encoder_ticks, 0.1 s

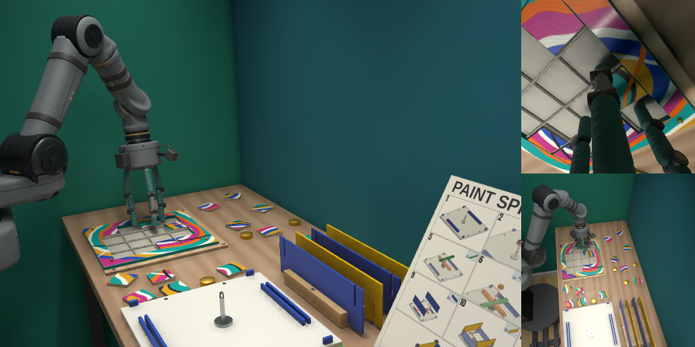R joints -9 -28 29 118 -26 48 -145, 477 161 30, 0 -19 -98, 0 98 -20, 68. Torso joints 682. Base. Camera 138 -1195 522, 42 87 -27, 89 -45 -5
1948,1731,2373,3389,1750,2593,401,68,682,0,0,2048

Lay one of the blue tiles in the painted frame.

1948,1731,2364,3386,1749,2607,392,68,682,0,0,2048
